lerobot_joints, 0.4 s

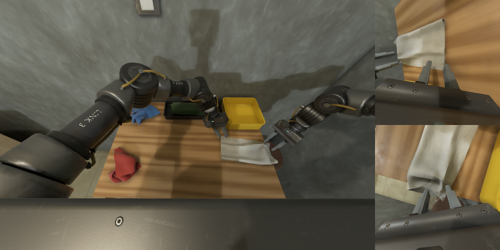R joints 95 65 -121 100 -59 23 9, 406 -410 31, -19 39 -90, 90 44 0, 40. L joints 85 -13 -117 60 -37 38 -30, 456 -180 37, -41 -47 -78, 33 72 -61, 30. Torso joints 718. Base. Head 0 55. Camera 123 -1 603, 57 0 -82, 0 -100 0
{"right_j1.pos": 95.0, "right_j2.pos": 64.7, "right_j3.pos": -121.5, "right_j4.pos": 100.2, "right_j5.pos": -59.2, "right_j6.pos": 22.7, "right_j7.pos": 8.7, "right_grip.pos": 36, "left_j1.pos": 85.4, "left_j2.pos": -13.3, "left_j3.pos": -116.9, "left_j4.pos": 60.4, "left_j5.pos": -37.5, "left_j6.pos": 37.8, "left_j7.pos": -29.9, "left_grip.pos": 27, "t1.pos": 718.2, "forward.pos": 0.0, "left.pos": 0.0, "turn_left.pos": 0.0, "pan.pos": 0.0, "tilt.pos": 55.1}

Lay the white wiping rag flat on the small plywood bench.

{"right_j1.pos": 100.4, "right_j2.pos": 65.5, "right_j3.pos": -120.6, "right_j4.pos": 102.5, "right_j5.pos": -65.9, "right_j6.pos": 25.1, "right_j7.pos": 5.3, "right_grip.pos": 36, "left_j1.pos": 90.4, "left_j2.pos": -6.8, "left_j3.pos": -114.3, "left_j4.pos": 68.1, "left_j5.pos": -39.5, "left_j6.pos": 38.6, "left_j7.pos": -29.4, "left_grip.pos": 27, "t1.pos": 718.2, "forward.pos": 0.2, "left.pos": 0.0, "turn_left.pos": 0.0, "pan.pos": 0.1, "tilt.pos": 55.0}
